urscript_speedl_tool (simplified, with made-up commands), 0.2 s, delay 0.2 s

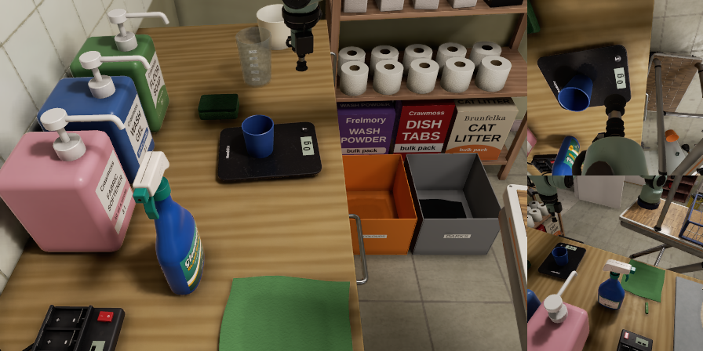R 43 479 763, 0 100 0, 99 0 12, 40. Camera 1560, -5 72 70, 100 7 0

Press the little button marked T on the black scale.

halt
